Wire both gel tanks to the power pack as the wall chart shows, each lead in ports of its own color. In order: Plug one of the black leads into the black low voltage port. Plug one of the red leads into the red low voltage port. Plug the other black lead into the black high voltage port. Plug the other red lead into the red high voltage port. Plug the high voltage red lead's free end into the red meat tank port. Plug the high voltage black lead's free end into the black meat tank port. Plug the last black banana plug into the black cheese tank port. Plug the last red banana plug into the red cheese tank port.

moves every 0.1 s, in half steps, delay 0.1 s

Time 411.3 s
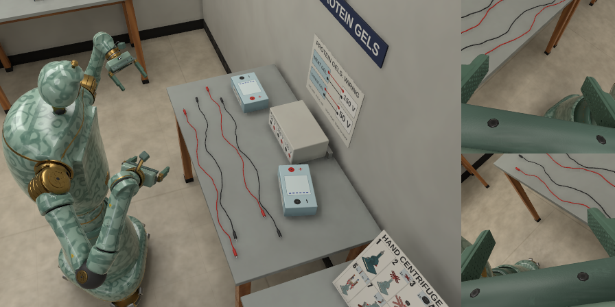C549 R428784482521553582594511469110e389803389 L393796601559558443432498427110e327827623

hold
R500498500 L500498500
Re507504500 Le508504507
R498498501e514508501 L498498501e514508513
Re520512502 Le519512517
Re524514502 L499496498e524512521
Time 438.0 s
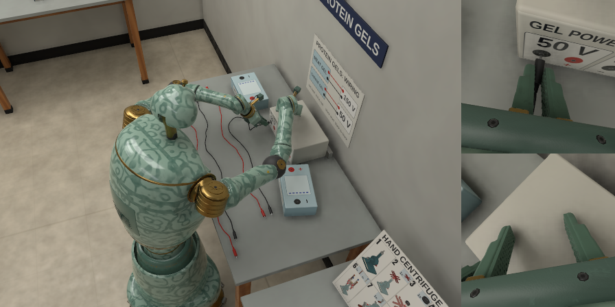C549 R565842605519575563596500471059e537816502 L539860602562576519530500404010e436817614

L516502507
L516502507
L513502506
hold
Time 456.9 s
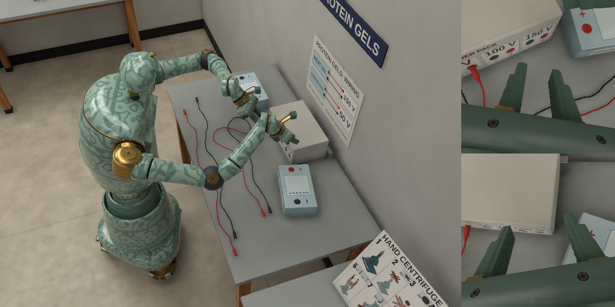C549 R558825547553577536555500417059e476810485 L529824566563574474462500407027e471799647

B496519479
B497511488
hold
hold
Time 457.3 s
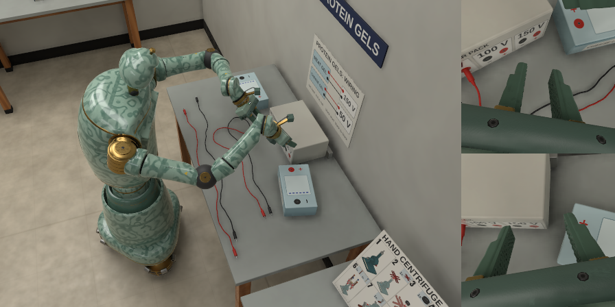C549 R557825544555577533552500414059e472810487 L528824565561574472458500409027e474799648

hold
R498498501
hold
hold
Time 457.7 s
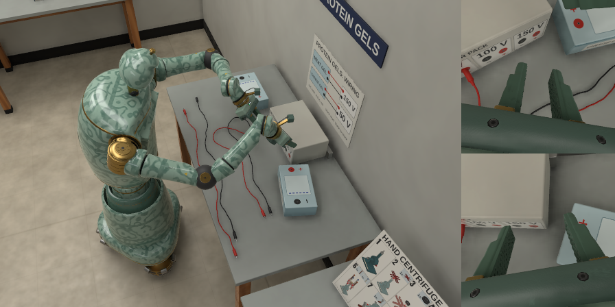C549 R557825544555577534552500415059e472810487 L528825565562574472458500409027e474799648

R482508473500516500503
R462516446498534501500
R450522425499546503500
R444528415499554503500
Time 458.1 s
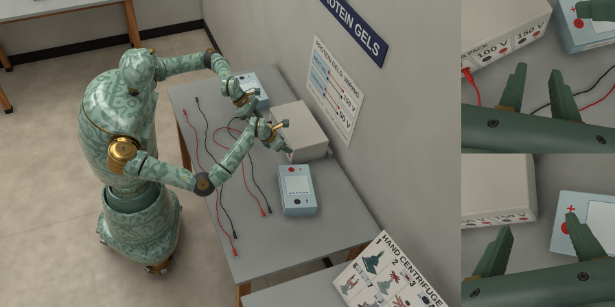C549 R550828534560577521532500405062e469815477 L528825565561574472458500409027e474799648

R440530412499556503500
R437530410499558503500
R435530406499558503500
R436530408500558504500
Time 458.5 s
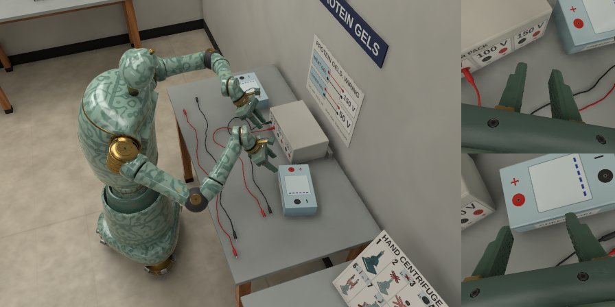C549 R537834514563578494490500401062e462820464 L528825565561574472458500409027e474799648

R437530410500558504500
R434530409500558504500
R431530408500558504500
R431530408500560504500
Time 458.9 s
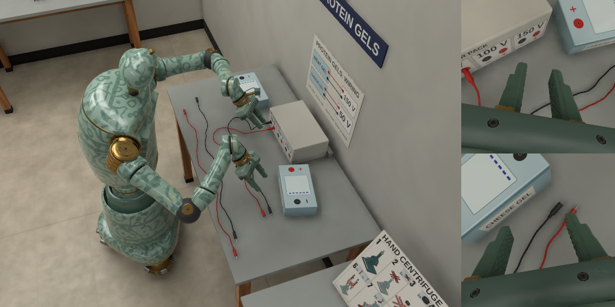C549 R523841494553579470450501414062e455820454 L528825565561574472458500409027e474799648

R430528411499558503500
R432528414501556502500e470454448
R434528418502556503500e472440451
R437530423502554503500e473452460
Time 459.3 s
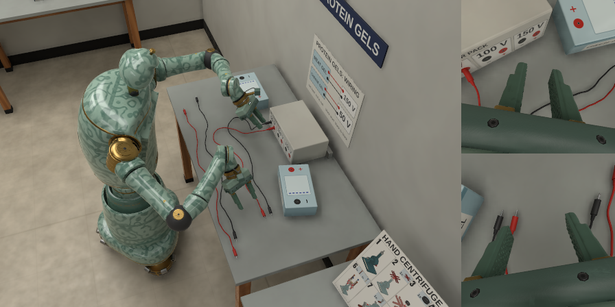C549 R509847476536580452419501442062e449811443 L528825565561574472458500409027e474799648

R447532436502548503500
R459536452502540503500
R468536465501532502500
R477532476501524502500
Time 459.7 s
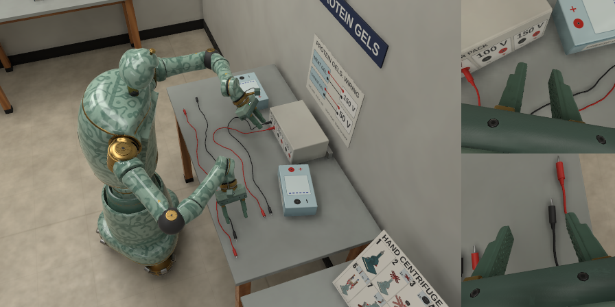C549 R500855465519581444405501469062e444809438 L528825565561574472458500409027e474799648

R485520486501516502500
R494506494500506500500
hold
hold
